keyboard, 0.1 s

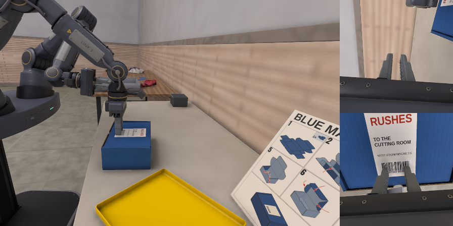R -176 302 660, 1 100 0, 10 0 -99, 30. L -243 162 804, 99 12 10, -12 99 -1, 14. Base. Camera 397, 2 32 95, 100 -6 0

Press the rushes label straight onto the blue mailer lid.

-
